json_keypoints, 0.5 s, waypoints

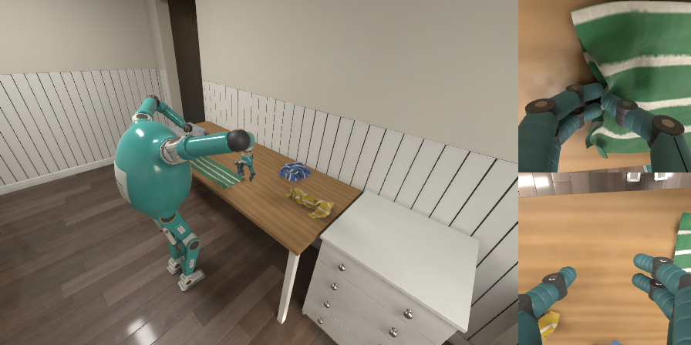R 353 -334 965, 0 0 -100, 0 100 0, 60, tips 0 -39 146, 12 38 147, -12 37 147. L 387 356 817, 1 -13 -99, 1 -99 13, 0, tips 0 6 142, 12 -10 145, -12 -9 145. Base. Camera -385 -1138 1666, 62 59 -52, 71 -71 5
{"right": {"points": [353.0, -334.7, 1084.6, 353.6, -374.1, 964.5, 353.3, -294.6, 964.7], "thumb": [0.0, -39.1, 145.6], "index": [11.5, 37.9, 146.8], "middle": [-11.5, 37.2, 146.9]}, "left": {"points": [385.7, 370.7, 936.3, 386.8, 345.7, 818.5, 386.7, 365.6, 816.0], "thumb": [0.0, 6.5, 142.1], "index": [11.5, -9.5, 145.3], "middle": [-11.5, -9.3, 144.8]}, "base": [0.0, 0.0, 0.000]}

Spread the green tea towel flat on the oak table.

{"right": {"points": [353.2, -334.7, 1085.0, 353.9, -374.5, 964.9, 353.6, -294.3, 965.2], "thumb": [0.0, -39.6, 145.6], "index": [11.5, 38.3, 146.9], "middle": [-11.5, 37.6, 146.9]}, "left": {"points": [385.5, 366.3, 969.6, 386.6, 341.2, 851.9, 386.5, 361.1, 849.3], "thumb": [0.0, 0.5, 140.1], "index": [11.5, -3.0, 143.0], "middle": [-11.5, -2.2, 142.9]}, "base": [0.0, 0.1, 0.000]}
